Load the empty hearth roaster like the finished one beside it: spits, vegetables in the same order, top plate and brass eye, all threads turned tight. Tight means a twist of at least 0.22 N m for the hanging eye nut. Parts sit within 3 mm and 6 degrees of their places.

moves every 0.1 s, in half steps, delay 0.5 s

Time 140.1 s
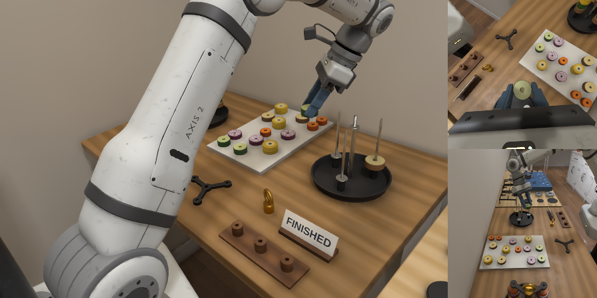C532 R541585423451587508516500599037e504507358

R556524476
R528526488
R510518496
hold
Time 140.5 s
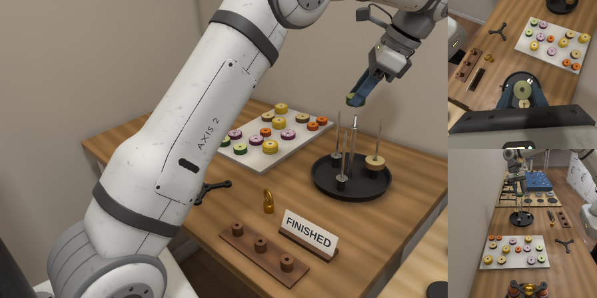C532 R561580416453587517534500594037e512511354

R500500500500502500500
hold
hold
hold
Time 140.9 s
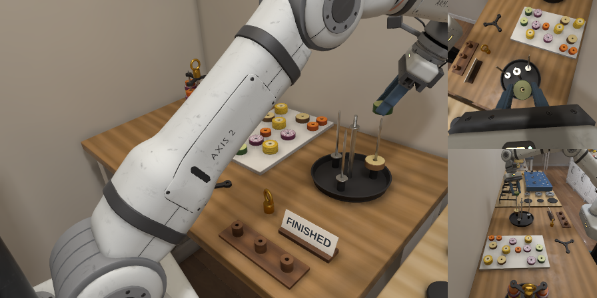C532 R572584411454587520539500592037e520517352

hold
R497512500
R497528500
R497540500
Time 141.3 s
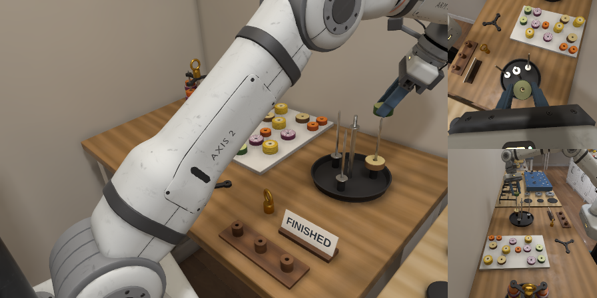C532 R572585411454587520540500592037e521517352

R500548500
R500564500
R500580500
R499586499
R500578500
R500560500
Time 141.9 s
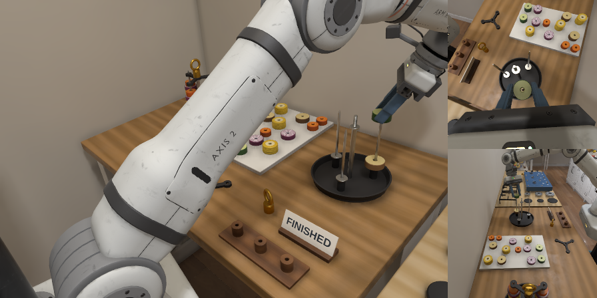C532 R572590411454587520540500592037e521518352

R500540500
R499522499
R499510499500500500511
hold
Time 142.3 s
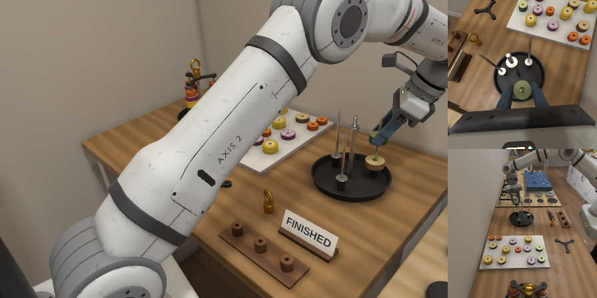C532 R572605411454586520540500592037e524523354

hold
hold
hold
R500500500
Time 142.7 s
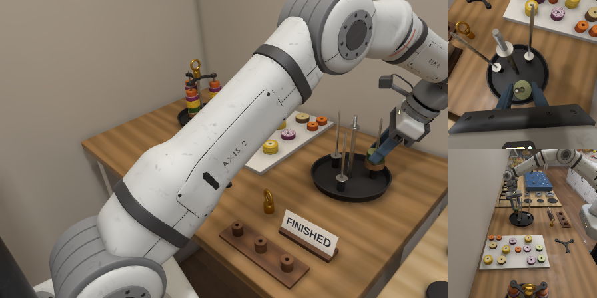C532 R572615411454587520540500592037e526526355

hold
hold
R501478499
R503456497
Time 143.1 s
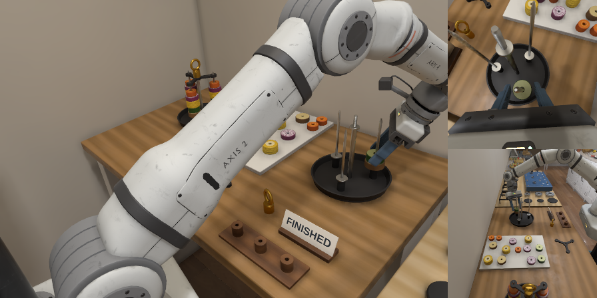C532 R572615411454586520540500592048e526527355

R507428496
R506412497
R494392506500498500500
R475384517500496500505
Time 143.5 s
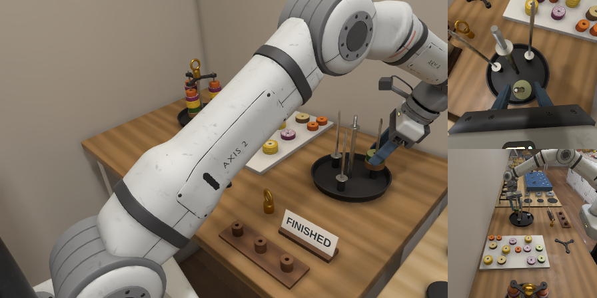C532 R572615411454586520540500592048e526527355

R443396539500492500500
R416422555500488500500
R397460567500486500500
R390494569500486500500
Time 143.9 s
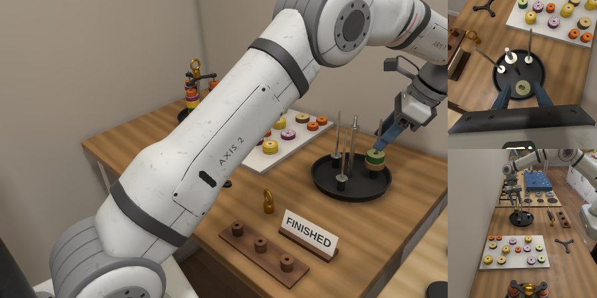C532 R573602411454587520540500592048e524522353

R395534566500486500500
R406564560500486500500
R413586556500486500500
R416592553501486501500
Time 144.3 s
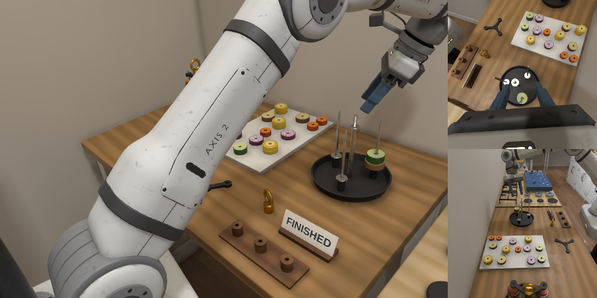C532 R563582418453587517535500594053e515514355

R415592554501488501500
R415586554500490500500
R422576550501492499500
R433564541
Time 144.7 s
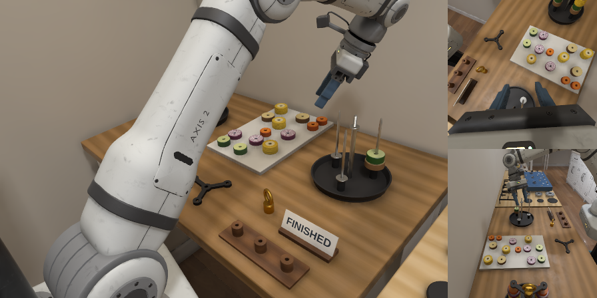C532 R541586431452587512525500597053e505510362

R459550525500498500500
R480540512
R496522504
hold
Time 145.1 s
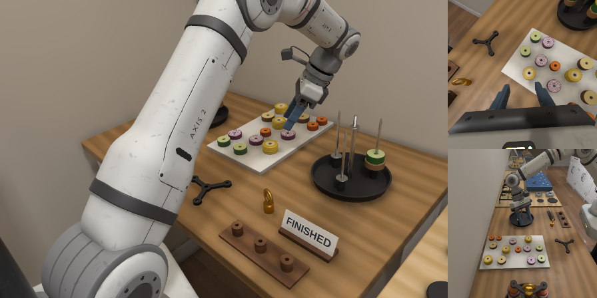C532 R522607444451587508516500599053e499516374

hold
hold
R500500500
hold
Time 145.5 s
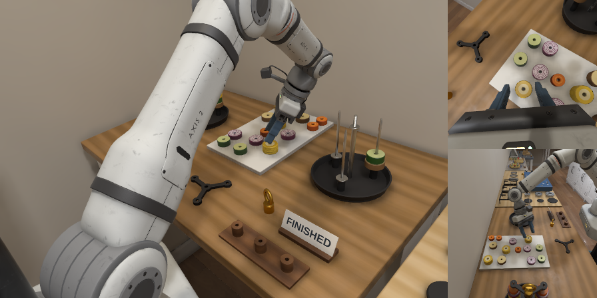C532 R514617449451587507514500599053e498520378

hold
R500518500
R500536500500500500496
R500542500
R501532501
R500520500501500499496
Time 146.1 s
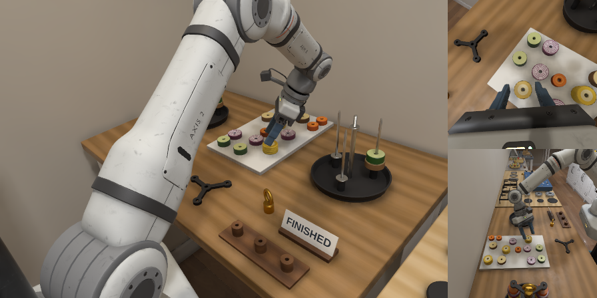C532 R514618449451587507514500599053e498520378

hold
R500502500500500500496
hold
R500500500500500500496
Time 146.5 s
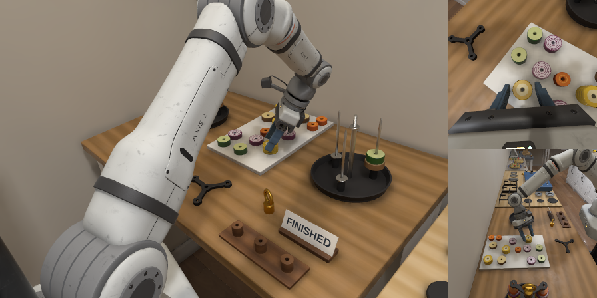C532 R514624449451587507514500599049e499523380

hold
hold
R500480500
R503458497
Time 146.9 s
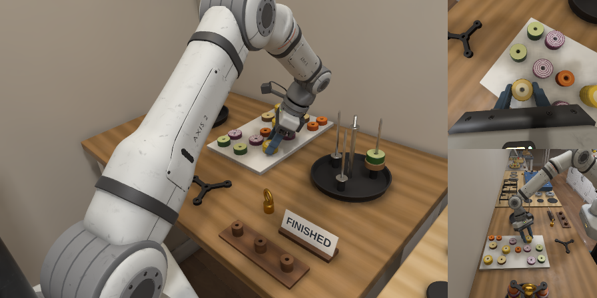C532 R514626449451587507514500599041e500524380

R513432490
R528418480500504500500
R547406471500508500500
R560402461500510500500
